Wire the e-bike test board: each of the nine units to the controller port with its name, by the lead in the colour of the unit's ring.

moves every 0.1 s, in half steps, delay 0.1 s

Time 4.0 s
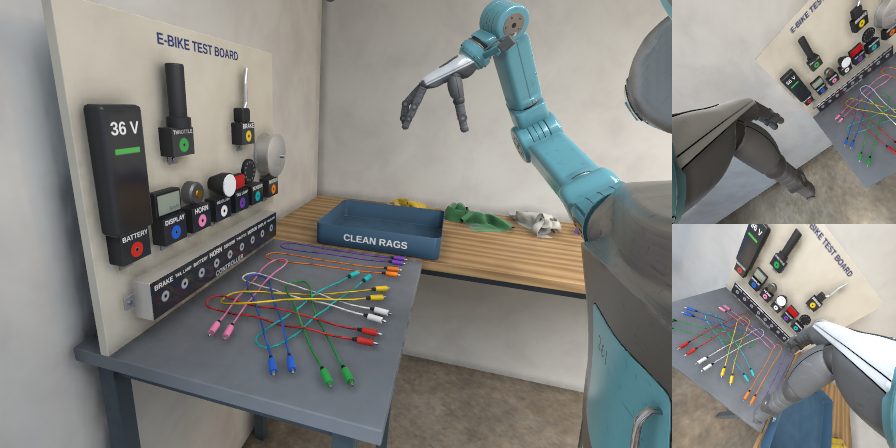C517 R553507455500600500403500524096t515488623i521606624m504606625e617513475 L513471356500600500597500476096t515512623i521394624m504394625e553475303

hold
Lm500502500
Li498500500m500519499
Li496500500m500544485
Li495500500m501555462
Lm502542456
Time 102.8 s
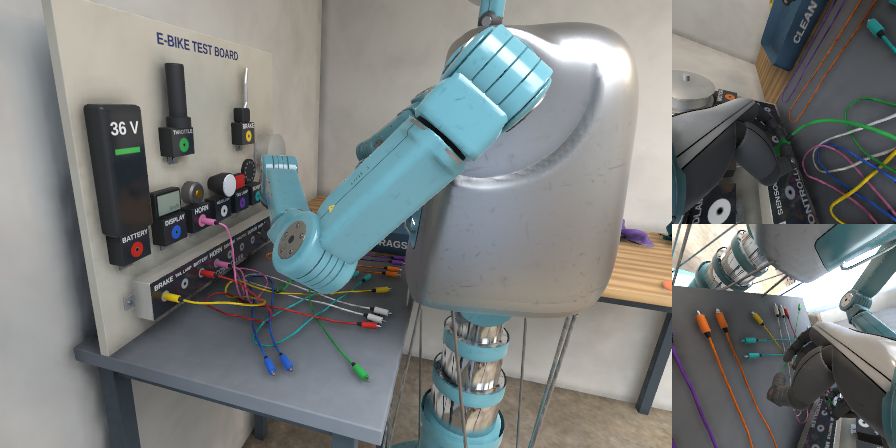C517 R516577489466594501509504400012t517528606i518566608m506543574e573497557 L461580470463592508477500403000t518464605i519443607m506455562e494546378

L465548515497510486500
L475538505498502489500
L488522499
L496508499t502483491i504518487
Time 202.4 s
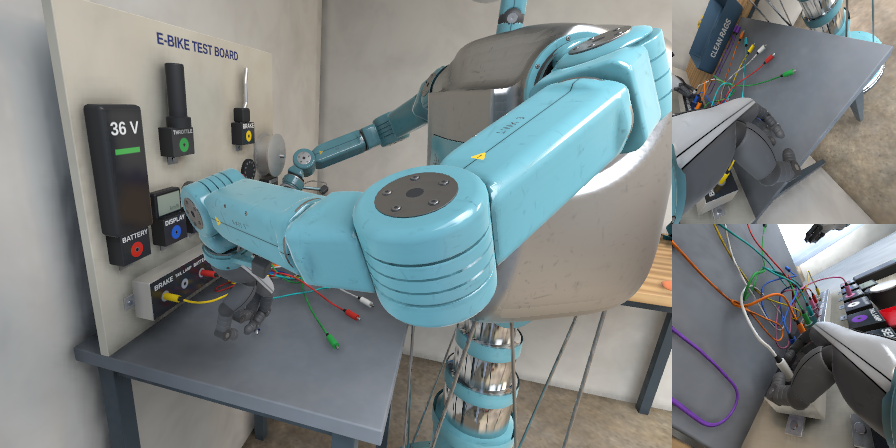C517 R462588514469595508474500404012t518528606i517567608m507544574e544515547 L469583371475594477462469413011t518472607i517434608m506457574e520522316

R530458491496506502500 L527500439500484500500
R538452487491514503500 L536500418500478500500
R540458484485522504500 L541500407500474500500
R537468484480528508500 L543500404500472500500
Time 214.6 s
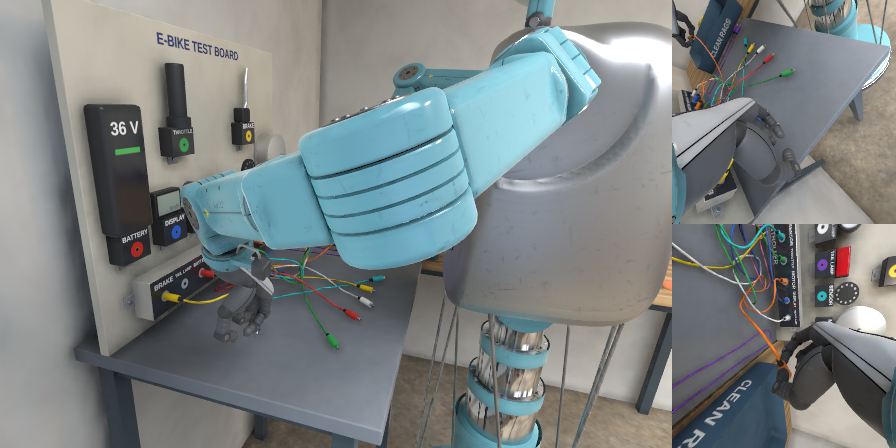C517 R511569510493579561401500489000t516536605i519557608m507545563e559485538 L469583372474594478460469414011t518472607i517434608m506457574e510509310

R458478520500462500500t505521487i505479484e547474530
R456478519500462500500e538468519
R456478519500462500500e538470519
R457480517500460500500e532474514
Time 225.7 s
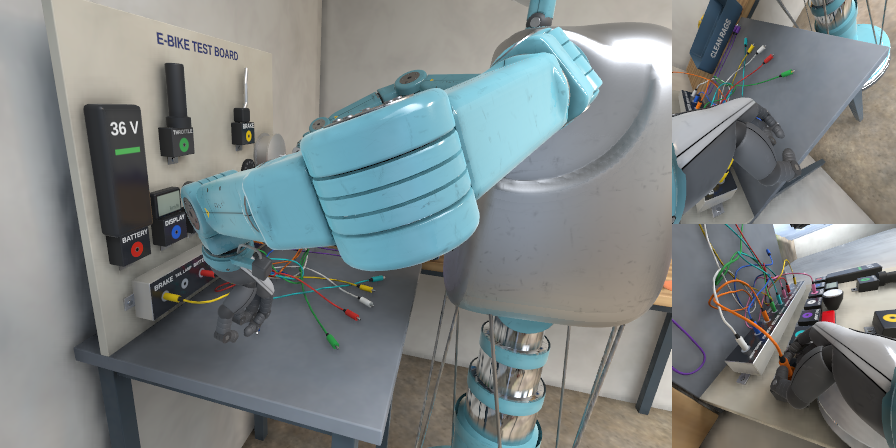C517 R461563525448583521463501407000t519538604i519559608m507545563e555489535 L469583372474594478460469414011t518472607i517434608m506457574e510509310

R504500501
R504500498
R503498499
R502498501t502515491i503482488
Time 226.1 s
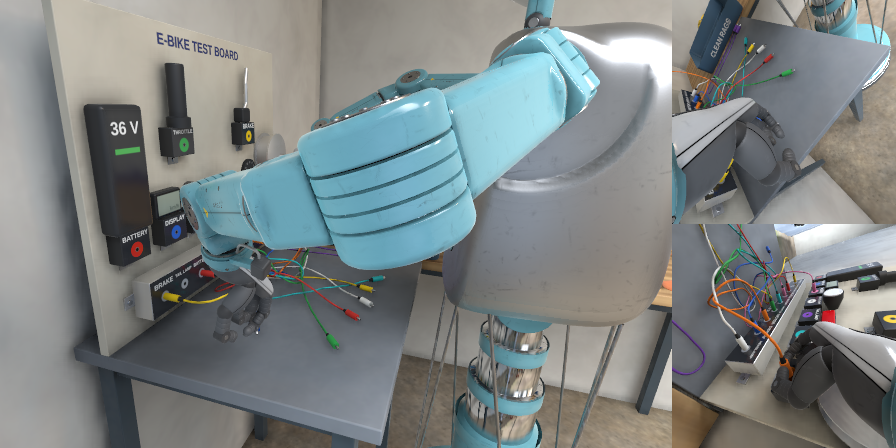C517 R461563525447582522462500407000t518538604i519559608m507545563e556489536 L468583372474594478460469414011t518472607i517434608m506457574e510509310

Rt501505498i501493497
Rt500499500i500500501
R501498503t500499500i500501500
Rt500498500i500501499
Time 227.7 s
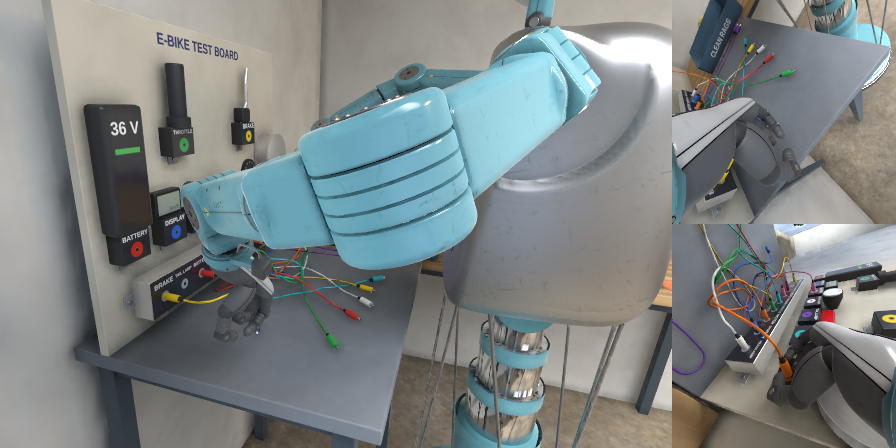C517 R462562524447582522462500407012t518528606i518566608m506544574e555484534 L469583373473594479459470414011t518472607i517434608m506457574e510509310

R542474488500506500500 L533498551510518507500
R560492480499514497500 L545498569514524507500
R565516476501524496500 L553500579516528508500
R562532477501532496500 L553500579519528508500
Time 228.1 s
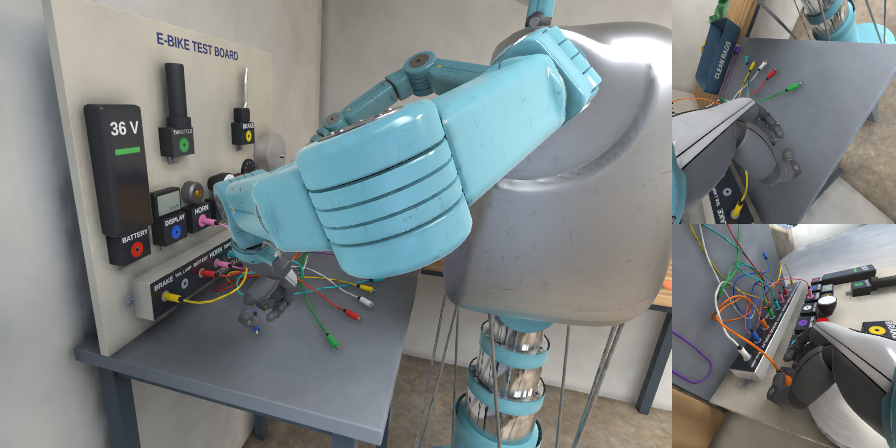C517 R475561520452583529450501413012t518528606i518566608m506544574e563476538 L479583389465594495445475420011t518472607i517434608m506457574e509512312

R550532480498534496500 L545500569517524507500
R538524487498530496500e510500507 L536500554514520505500
R534520489501526496500e512512511 L532500546511518502500
R535522488500528493500 L528500541511514502500
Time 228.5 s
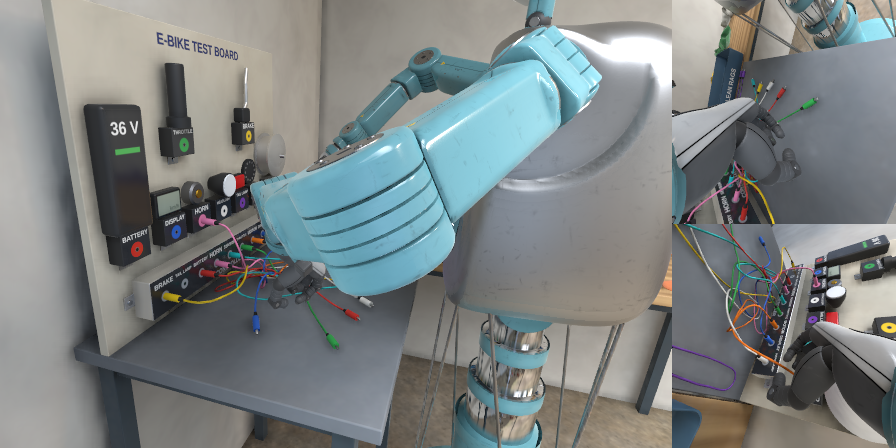C517 R483565518460584537434502425012t518528606i518566608m506544574e566475540 L486583400463592509435480427011t518472607i517434608m506457574e508517315

R536522486499534494500 L523500537508512503500
R536520486498538496500e509526511 L516500526506508502500
R538520487498538496500e506530509
R537518489499538494500e504538508
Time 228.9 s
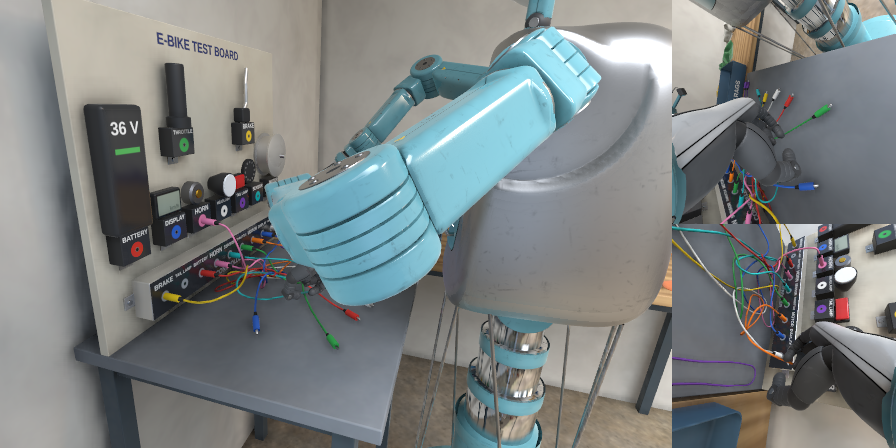C517 R491570516474586545417504444012t518528606i518566608m506544574e567480542 L490583406462591515431483430011t518472607i517434608m506457574e507519317

R533518486499538494500e503544507
R534520489496538495500e498532503
R533516491495538497500e492528497
R532514488498538496500e496538499
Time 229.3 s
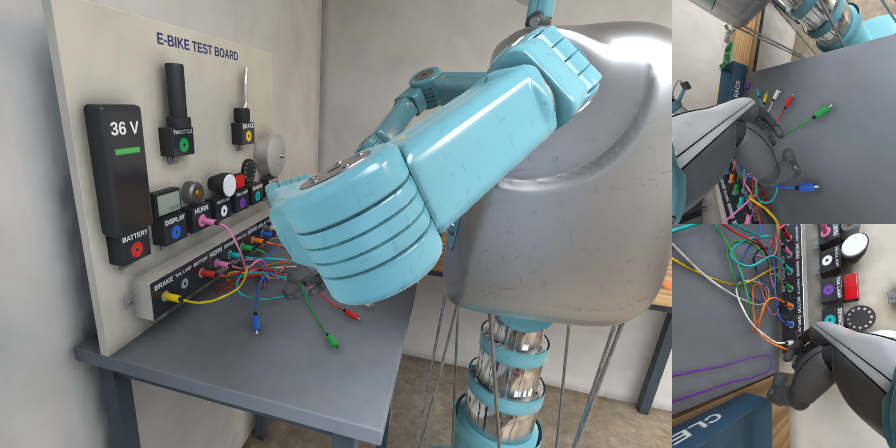C517 R499574513491588547405506470012t518528606i518566608m506544574e567488543 L490583406462591515431483430011t518472607i517434608m506457574e507519317

R532514488498540496500e496542499
R531516490496540495500e488538492
R529514489495538497500e485524490
R529514489495538497500
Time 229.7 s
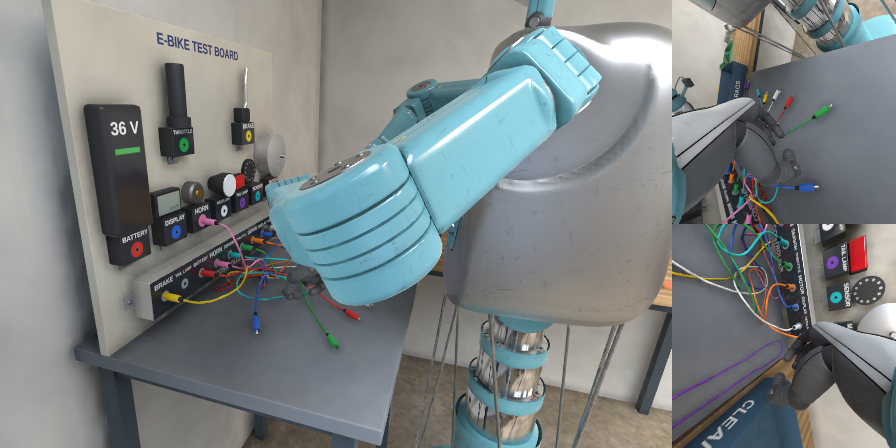C517 R508577510509589544400509502012t518528606i518566608m506544574e565495542 L489583406462591515431483429011t518472607i517434608m506457574e507519317

R531514490497538498500
R530514491497538498500
R528512490494538498500
R528510490494538498500
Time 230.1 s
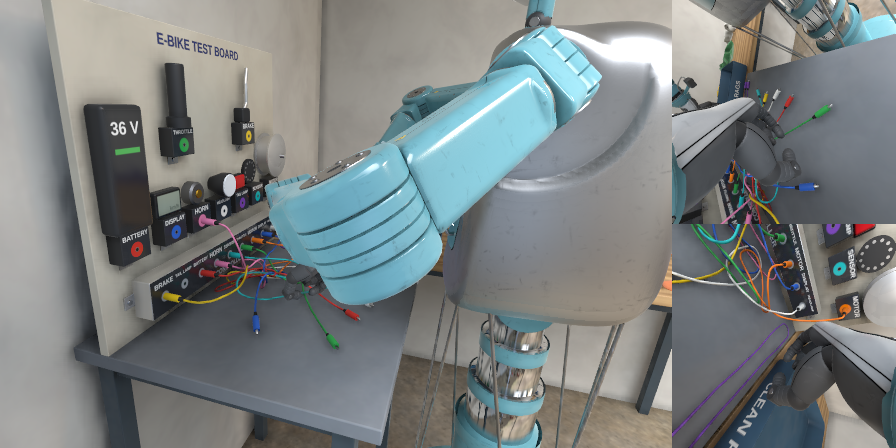C517 R515580508522591536405511529012t518528606i518566608m506544574e563500540 L490583406462591515431483429011t518472607i517434608m506457574e507519317

R530512491497538498500e488516489
R528512490496538499500e488516489
R528512490496540499500t500499500i500501500e491518492
R528512490494540498500t499493501i499506499
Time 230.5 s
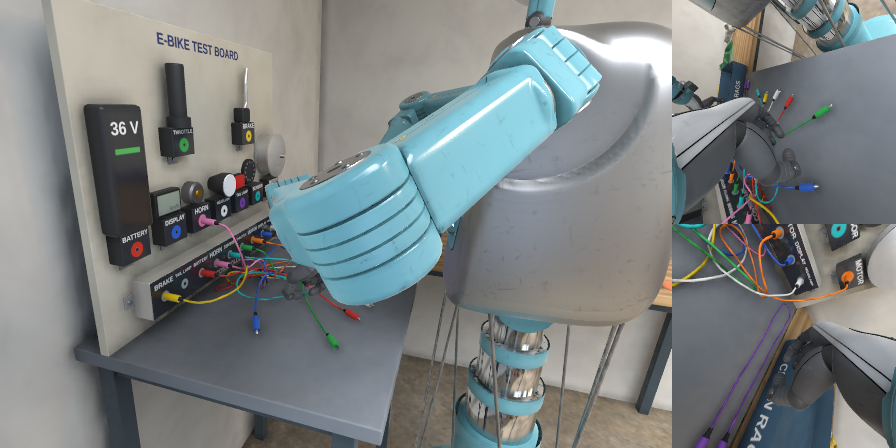C517 R520582506530591527415513552012t518528606i518567608m506544574e561504538 L490583406462591515431483430011t518472607i517434608m506457574e507519317

R527512492494538501500t497488501i498511499
R526510491494538501500t497486507i498515507
R528510490494538501500t498485513i498517516
R528510490494538501500t500486515i499513516
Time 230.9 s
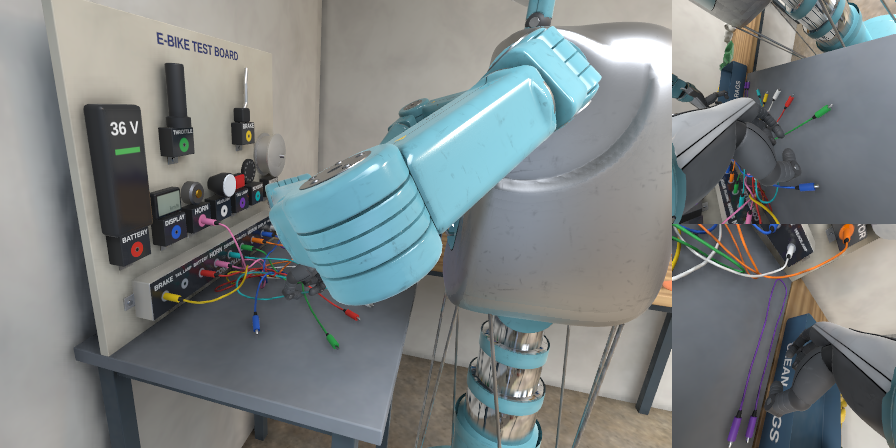C517 R526585503536592513433515573036t515513614i515584616m506544574e561509537 L490583406462591515431483429011t518472607i517434608m506457574e507519317

R527510492494538501500t502490511i500506509
R526510491496538502500t501496505i500502503e504514498
R526512491496538502500e504514498
R527510492496538502500t501500500
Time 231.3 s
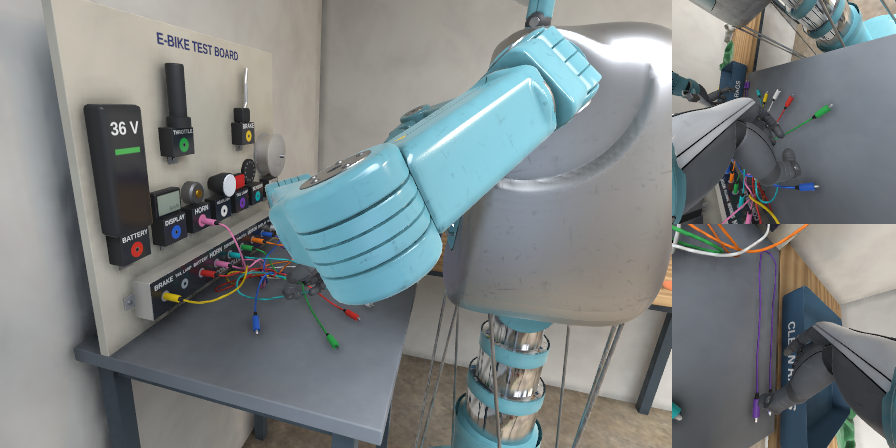C517 R533587501536593498459517590049t516504625i515591625m506544574e562512537 L489583406462591515431483429011t518472607i517434608m506457574e507519317

R527510492496538502500t499499500
R526510491496538502500
R527510492496540502500
R527510492495540504500
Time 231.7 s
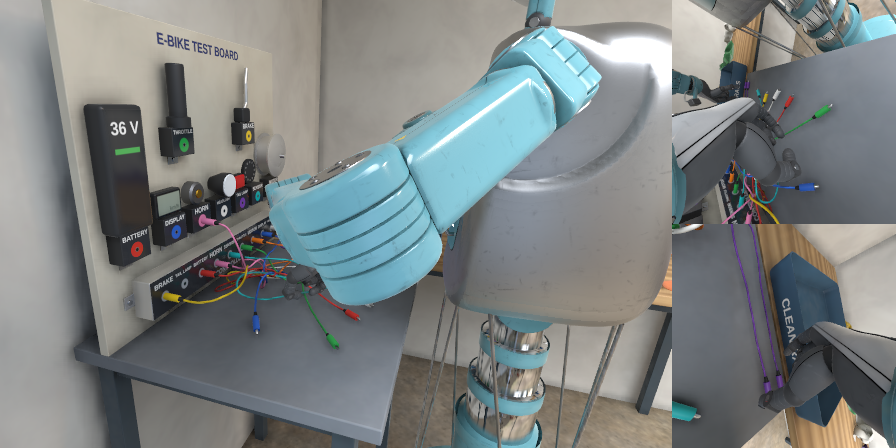C517 R538589498532594487483519597050t515503625i515591625m506544574e566517537 L490583406462591515431483429011t518472607i517434608m506457574e507519317

R526508491497538505500
R526508491498538503500e515510503
R526510491498538503500e517510504
R523508491497534505500e518510505
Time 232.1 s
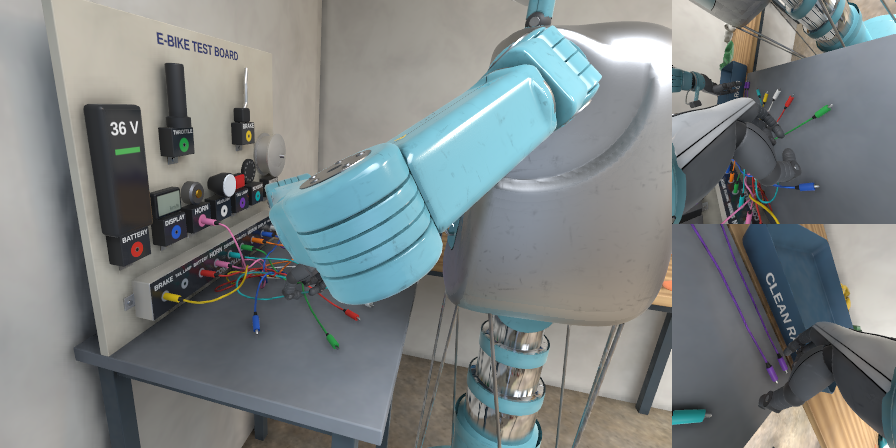C517 R543591496524594477510521597050t515503625i515591625m506544574e570519538 L489583406462591515431483429011t518472607i517434608m506457574e507519317

R520506492498528503500
R512504496501518503500
hold
hold
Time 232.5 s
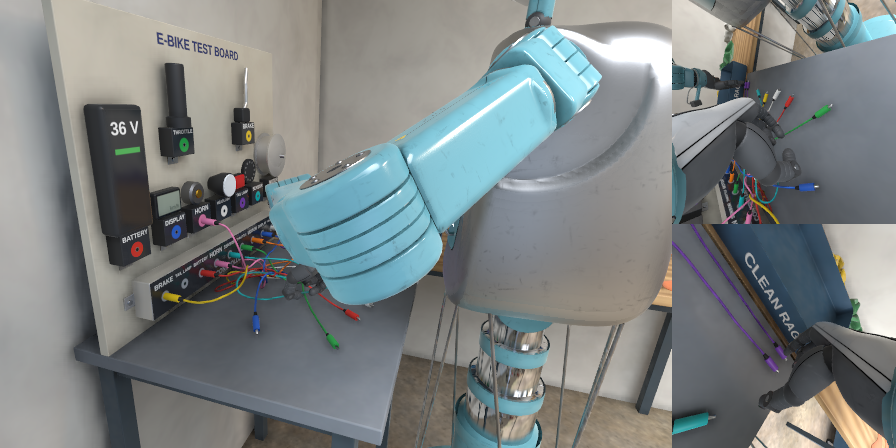C517 R546592495518595473523522595050t515503625i515591625m506544574e572521539 L490583406462591515431483429011t518472607i517434608m506457574e507519317

R495518497498504499500
R493534493498508499500
R496534495500508500500
R499524497
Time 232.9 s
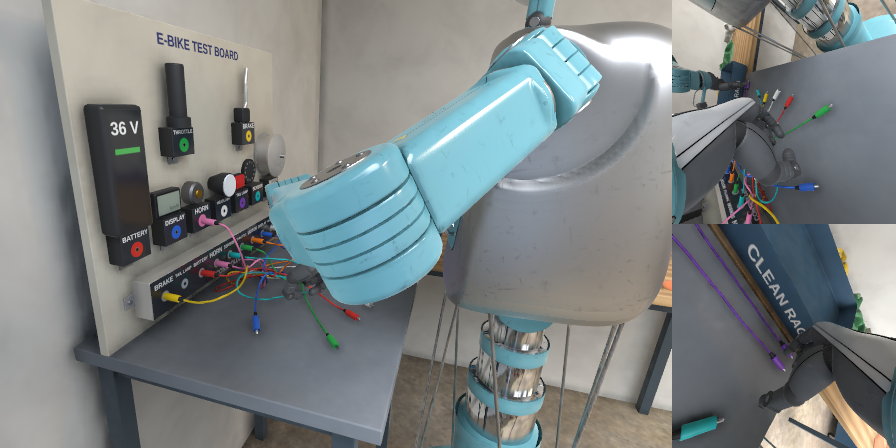C517 R545597494518594472528523593050t515503625i515591625m506544574e571524537 L489583406462591515431483429011t518472607i517434608m506457574e507519317

R498514492
R496506485
R496492488501500498500
R503482495506498495500t500501500i500498499
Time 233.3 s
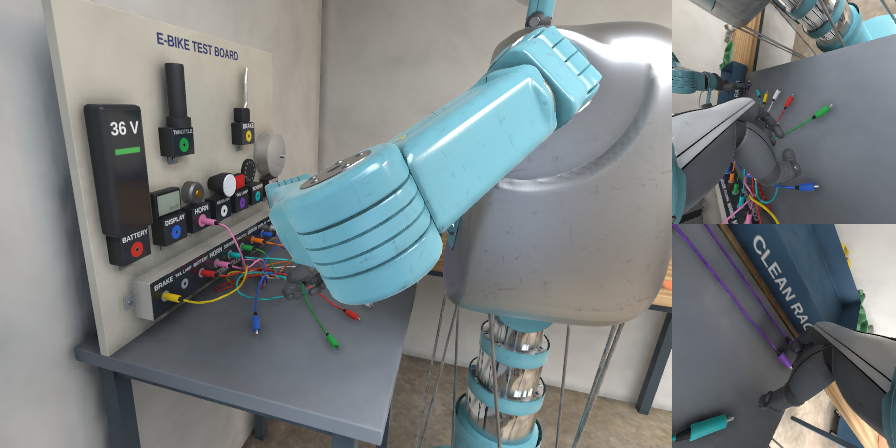C517 R544598492518594472528522593050t515503625i515591625m506544574e570525535 L489583406462591515431483429011t518472607i517434608m506457574e507519317

R514484507513498487500t500504496i500492490
R523492516522498481500t500509489i501488482e470492487
R524496518523500480500t501511483i501490484e462484484
R519496515518500484500t501509486i502491492e466482486
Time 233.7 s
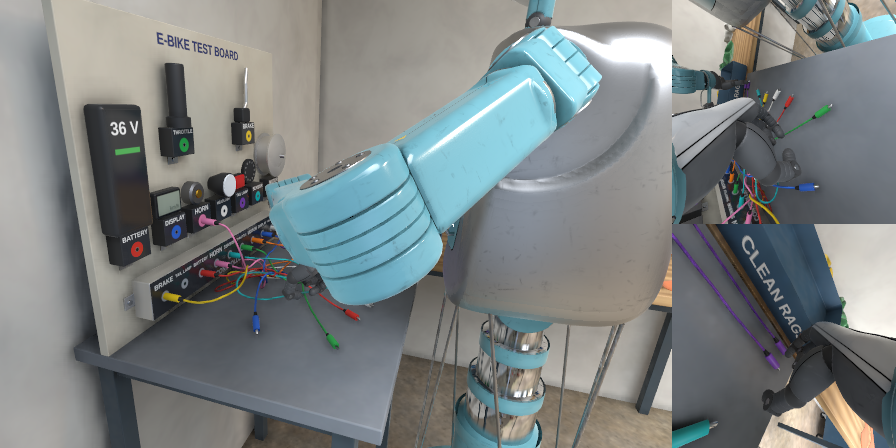C517 R549596495529595485529506596034t516512615i516578610m506544574e564524533 L490583406462591515431483430011t518472607i517434608m506457574e507519317

R512498508511500491500t501510491i501490498
Rt501510497i501490500
R500500500t501510499i501495500
Rt500502500i500498499
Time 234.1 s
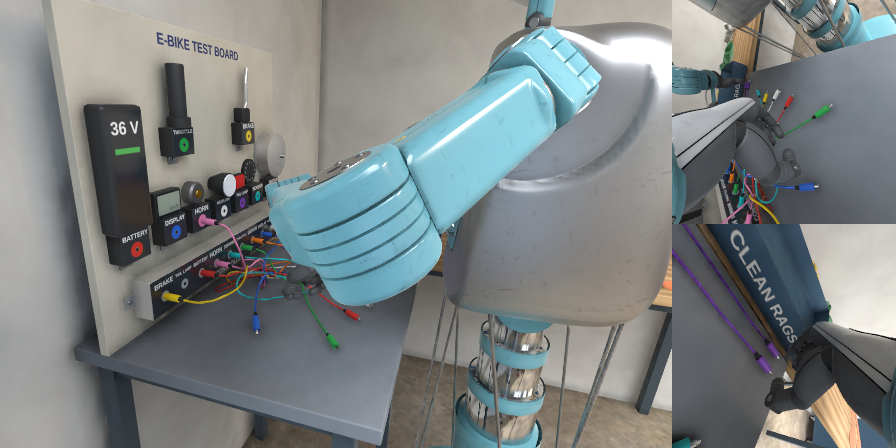C517 R550596496533594490529500596017t517524607i517568608m506544574e562523532 L490583406462591515431483430011t518472607i517434608m506457574e507519317

Rt500506498i501491496m500500498
Rt500498500i500498500m501500500
Rt501502500m500500501
R497498501t500499500i500501501m500500501
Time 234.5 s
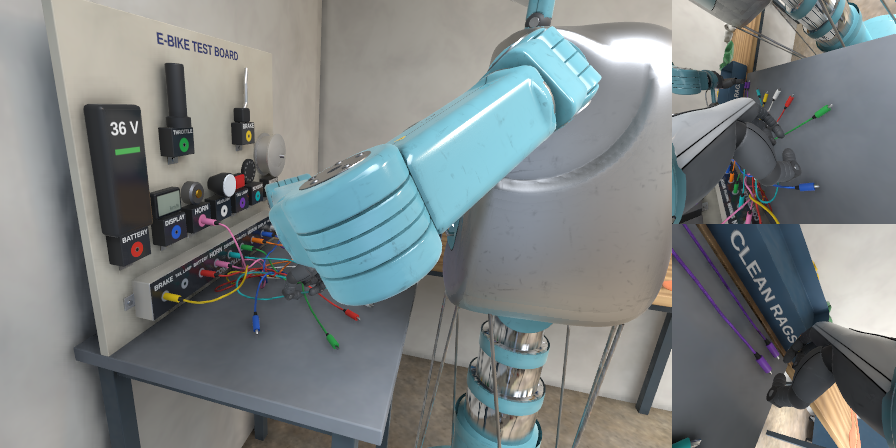C517 R550596496533594490529500596013t517526606i518565607m506543574e562523532 L490583406462591515431483429011t518472607i517434608m506457574e507519317

R486490503500502500500t500497506i499504506e487482498 L499500502
R471480504500506500500t501486515i498515515e473466496
R453472505500510500500t499478517i498523516e464454492 L499500502
R448468506498512499500t499482511i499517510e462448489
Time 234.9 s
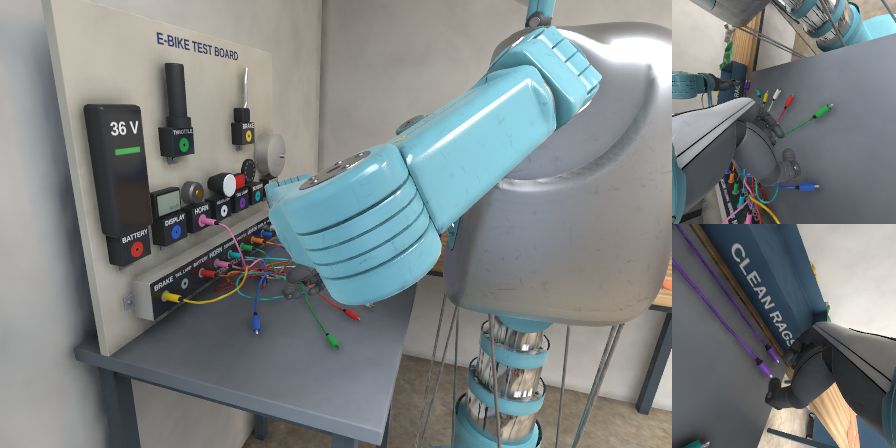C517 R545592497532594489533500594033t518514620i515580622m506543574e557517531 L489583406462591515431483429011t518472607i517434608m506457574e507519317

R453470505498512499500t499489504i500511503e465450488
R466478504500508500500t499496501i500504501e473460489 L500500500
R482488502500504500500e486478493
R492496502500502500500t499499500
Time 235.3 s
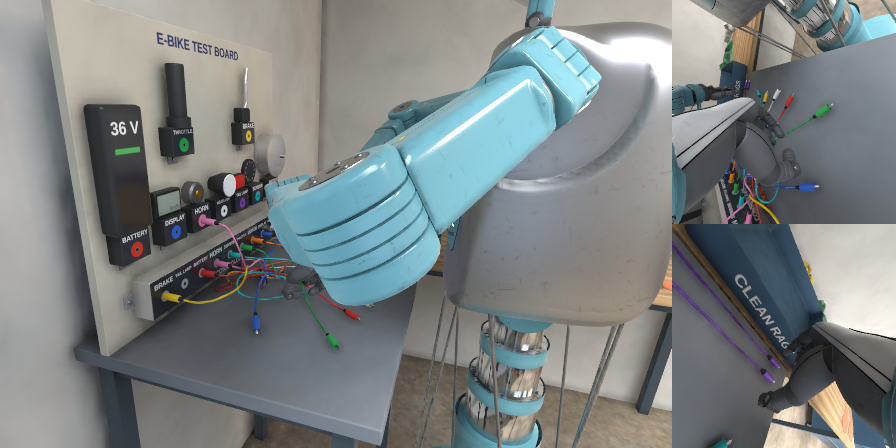C517 R537587498532594486539501592049t516503624i515591625m506543574e552508529 L489583406462591515431483429011t518472607i517434608m506457574e507519317

hold
R500500500
hold
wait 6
B496500503
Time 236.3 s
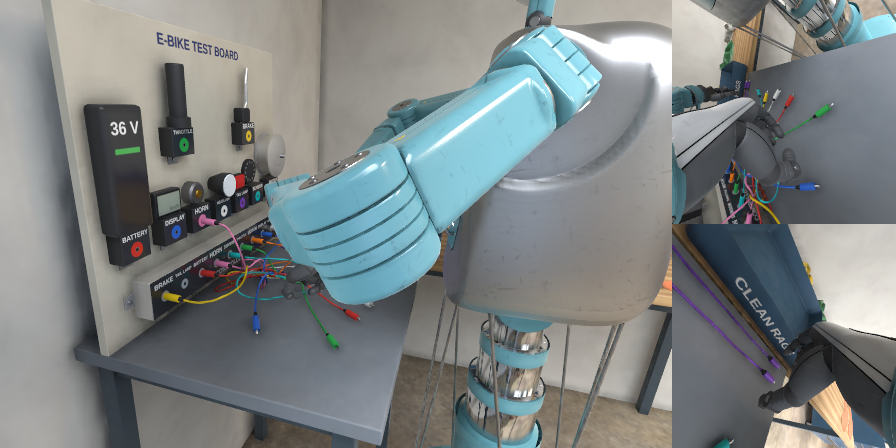C517 R537587498532594486539500592049t515503624i515591625m506543574e552508529 L489583406462591515431483429011t518472607i517434608m506457574e507519317

B483499512
B469497523
B460496529
B460497529
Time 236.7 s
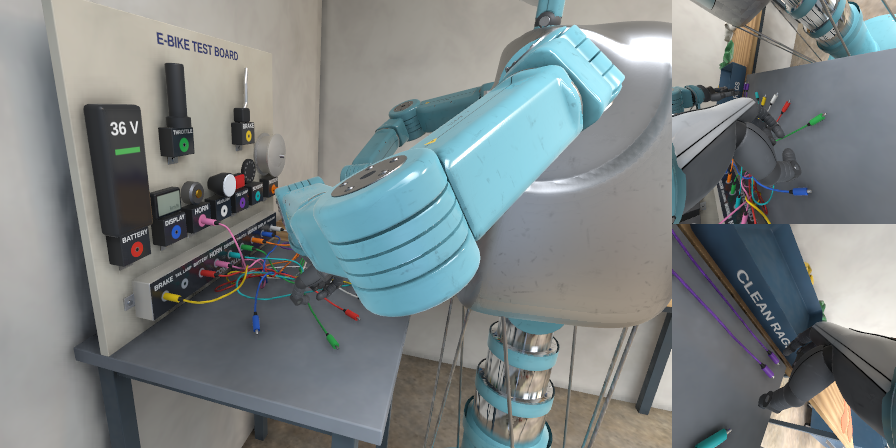C517 R542587492533594488534500594049t515503624i515591625m506543574e556508523 L498583399462591513435483426011t518472607i517434608m506457574e524519309

B471498521
B487499509
hold
hold
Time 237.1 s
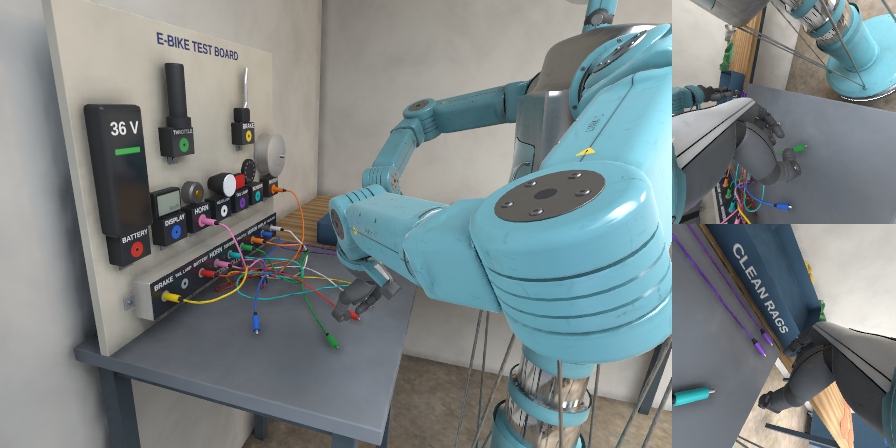C517 R548587486533594489530500596049t515503624i515590625m506543574e560508518 L510583390461591511439483423011t518472607i517434608m506457574e536519304

hold
R503498499
hold
hold
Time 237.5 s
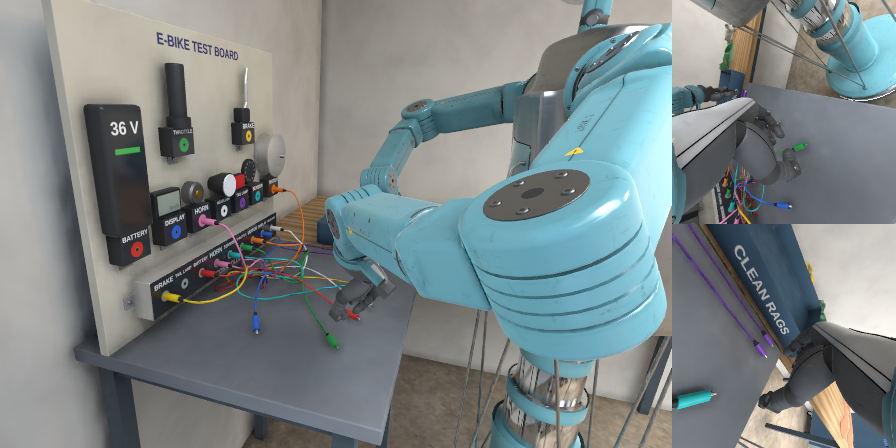C517 R548587486533594489530500595049t515503624i515590625m506543574e559508519 L509583391461591511438483423011t518472607i517434608m506457574e536519304

hold
hold
R499520512498500492500
R497540522496500485500
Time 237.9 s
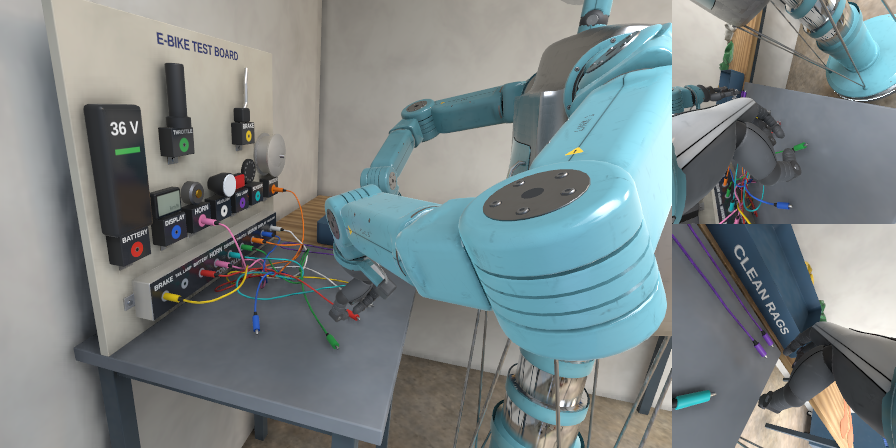C517 R548589487535593489530500595049t515503624i515590625m506543574e560509518 L509583391461591511438483423011t518472607i517434608m506457574e536519304

R495552528493500481500
R496554527495498482500
R499546516498498489500
R500532507
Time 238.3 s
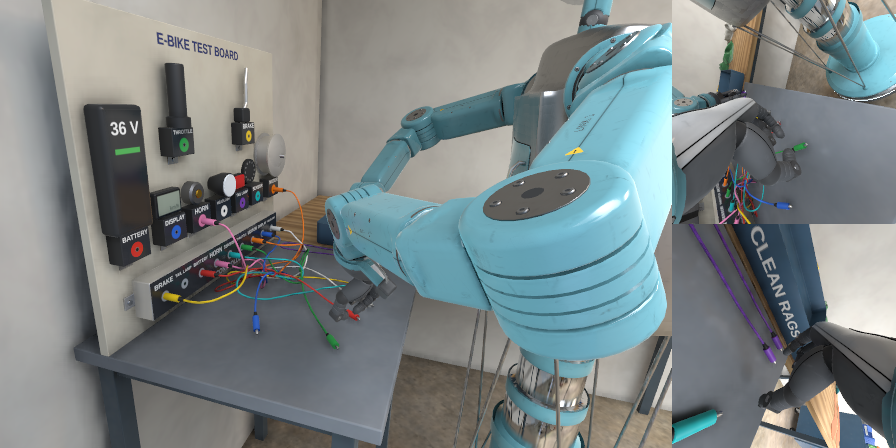C517 R548598492546588486529500596049t515503624i515590625m506543574e560515515 L509583391461591511438483423011t518472607i517434608m506457574e536519304

R502516511500500500500
R505504521
R508500524
R508500524t500501499i500497496
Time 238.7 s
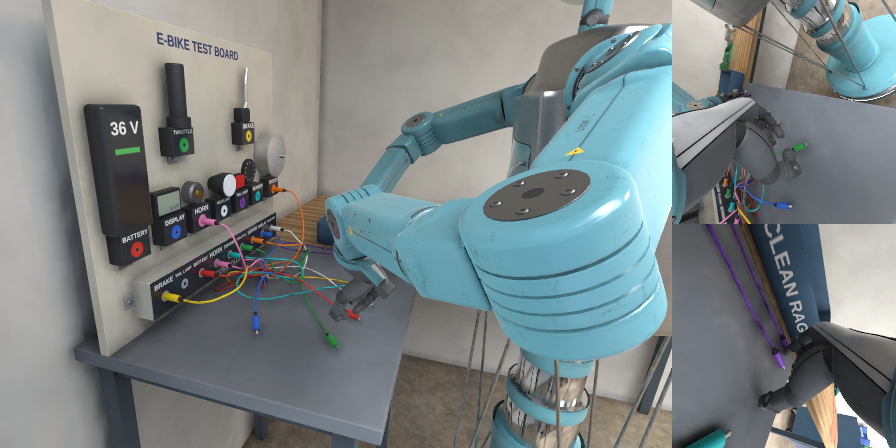C517 R548601495546587486529500596049t515503624i515590625m506543574e561516517 L509583391461591511438483423011t518472607i517434608m506457574e536519304

R504500515t500506494i500491487
R502500508t501511486i501489483
R501500503t500511484i501490487
R502500504t500509488i501490494
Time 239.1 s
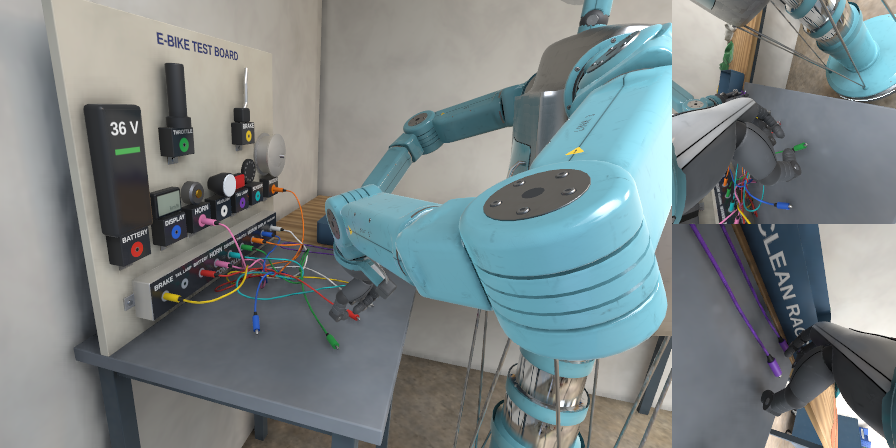C517 R549601498546588486529500596032t516514612i516577609m506543574e562516519 L509583391461591511438483423011t518472607i517434608m506457574e536519304

R502500504t501511494i501490499
R501500503t501510498i501495500
Rt501509499i501495500
R499502502t500502499i501495498m500500499
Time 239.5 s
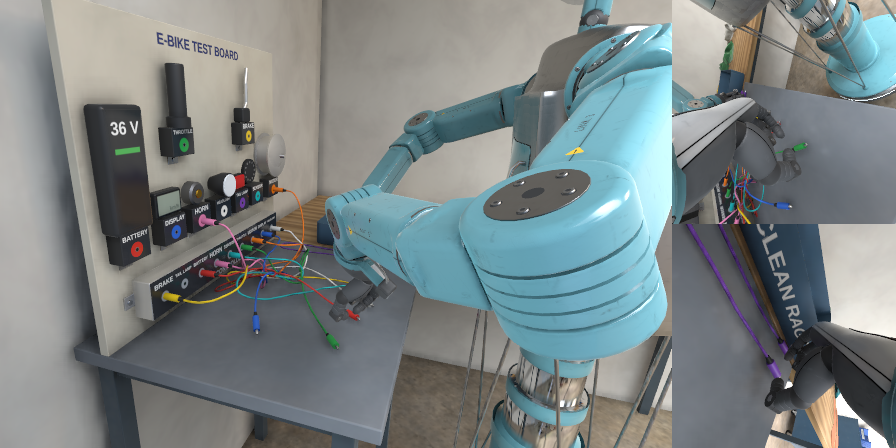C517 R549601498546588486529500596018t517524607i517569608m506543574e563516519 L509583391461591511438483423011t518472607i517434608m506457574e536519304

R500504500t500495500i500498500m500500501
R500506500t500499500i500499500m500500501
R500506500t500503500m500500501
R502506501
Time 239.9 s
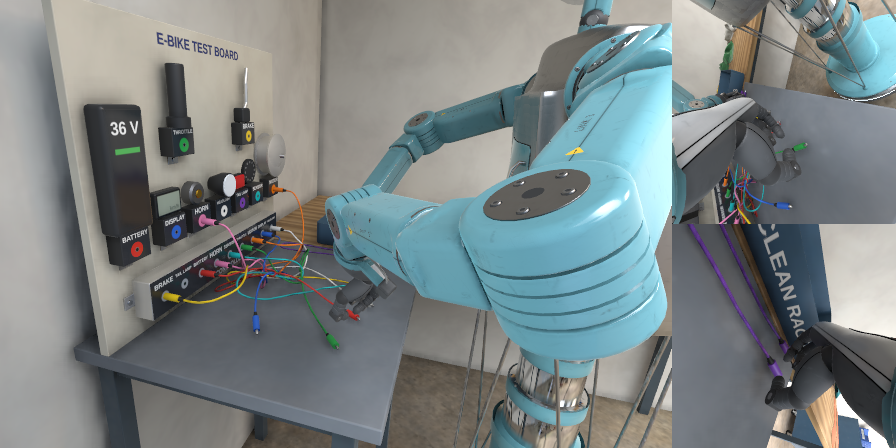C517 R549602499546588486529500596016t517524607i518566608m506543575e563516519 L509583391461591511438483423011t518472607i517434608m506457574e536519304

R502508501t500504498i500495498m500500499
R500512500t501511496i502488495m500500497
R498512499t501500500i500501500m500501500
R500510500t500498502m500500501
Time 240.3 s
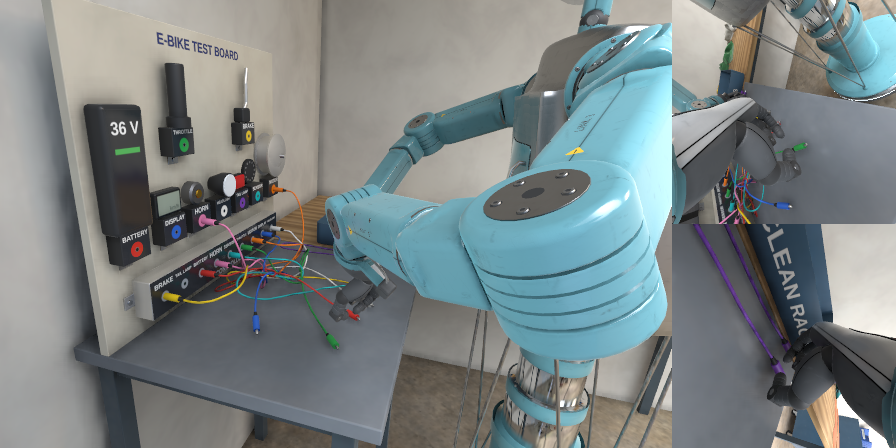C517 R549604499546587486529500596004t517532604i519559605m506543573e563518518 L509583391461591511438483423011t518472607i517434608m506457574e536519304

R500510500t500495502
R500508500
R500504500
hold
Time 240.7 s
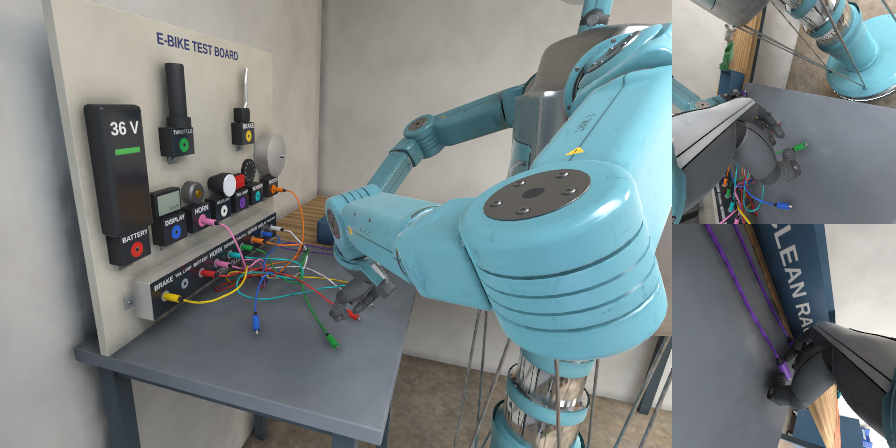C517 R549606499546588486529500596011t517528606i518566607m506543574e562518517 L509583391461591511438483423011t518472607i517434608m506457574e536519304

Rt500504501i500496501
hold
hold
Rt501503500i501495500
hold
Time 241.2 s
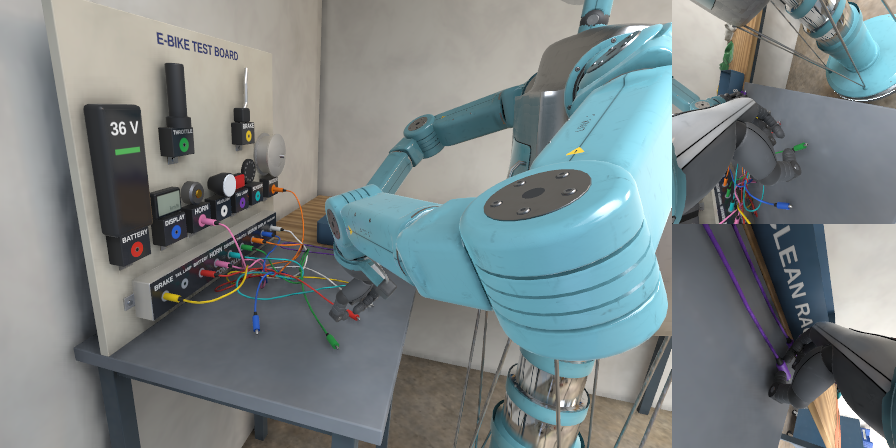C517 R549606499546588486529500596006t517532607i518563608m506543574e562518517 L509583391461591511438483423011t518472607i517434608m506457574e536519304

Ri501495500
Rt500502500i500496501
Rt501500500i499500500
Rt501507496i501493496m500500499
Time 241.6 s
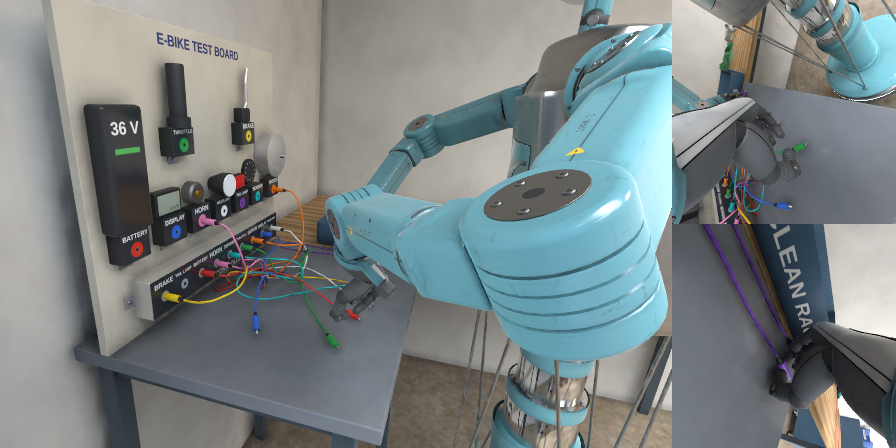C517 R549606499546588486529500596002t517534607i518558608m506543574e562518517 L509583391461591511438483423011t518472607i517434608m506457574e536519304

Rt502515491i503486491m500500497
Rt503521486i504480486
Rm500500497
R500500500t503522486i504479486m500500497
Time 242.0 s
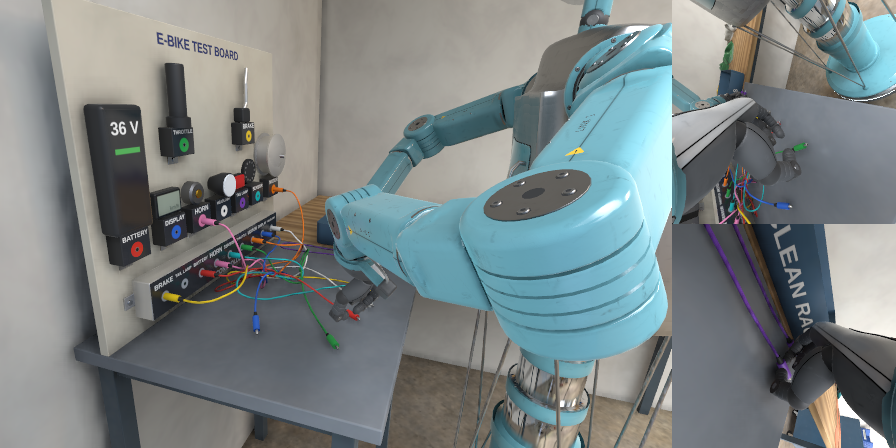C517 R549606499546588486529500596001t518535606i519558607m506543571e563518517 L509583391461591511438483423011t518472607i517434608m506457574e536519304

R500494500m500500497e496488502
R500488500m500500497
R500484500t502519488i503481488m500500497
R500482500t502515491i503485491m500500497
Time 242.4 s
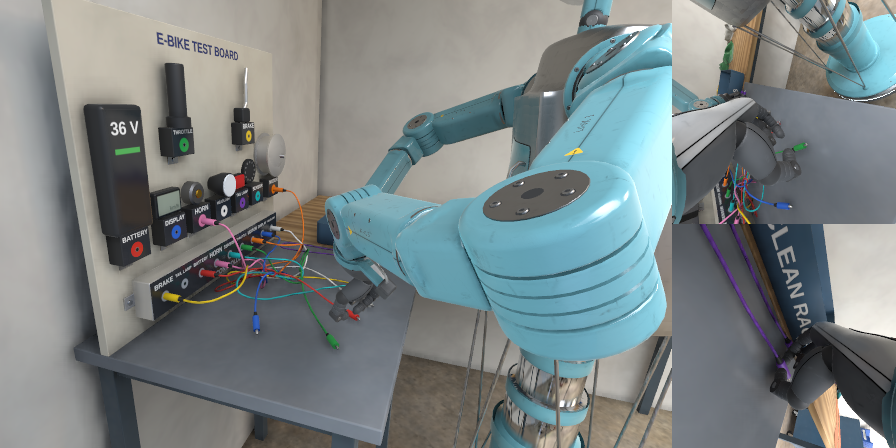C517 R549604499546588486529500596001t518535606i519558608m506543568e562516518 L509583391461591511438483423011t518472607i517434608m506457574e536519304

R500478500t501511493i502488493m500500497
R500480500t501510494i502490494m500500497
hold
R500498500
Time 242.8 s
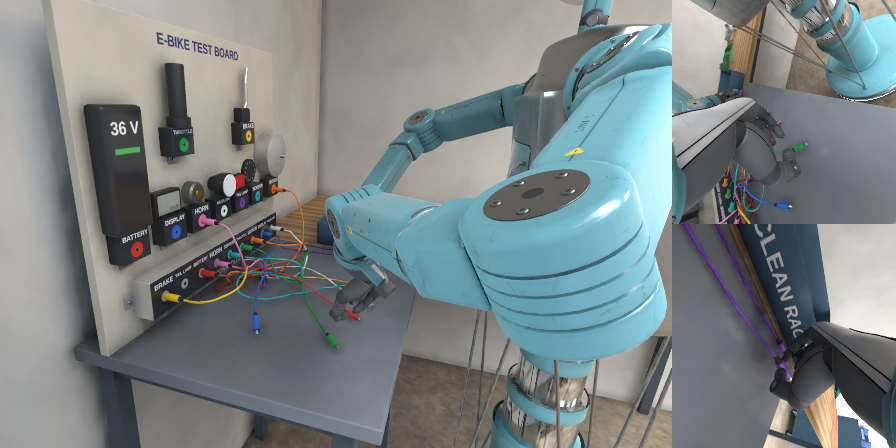C517 R549600499546588486529500596000t518535606i520557608m506543564e562514519 L509583391461591511438483423011t518472607i517434608m506457574e536519304

Rm500501499
hold
hold
R491482492500488500500
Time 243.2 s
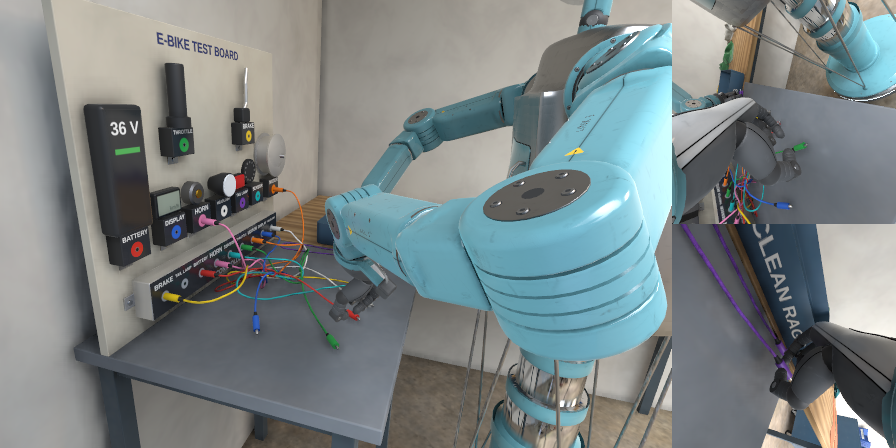C517 R549600499546588486529500596001t518535606i519557608m506544563e562514519 L509583391461591511438483423011t518472607i517434608m506457574e536519304

R482464480500474500500
R473454472501466503500
R471456471499464502500
R471462471500462500500
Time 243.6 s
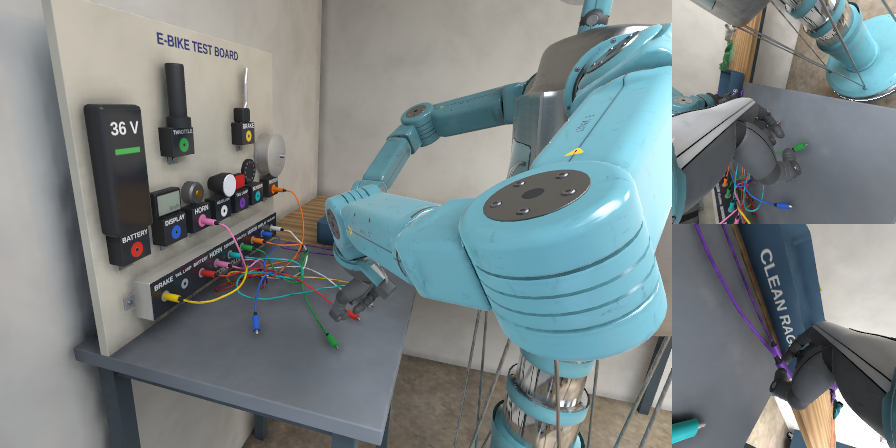C517 R545592494547588496507500600001t518535606i519557608m506544563e558509517 L509583391461591511438483423011t518472607i517434608m506457574e536519304

R471468471500462500500
R471474471501462503500
R471478471501462503500e477476473
R473482469499460502500
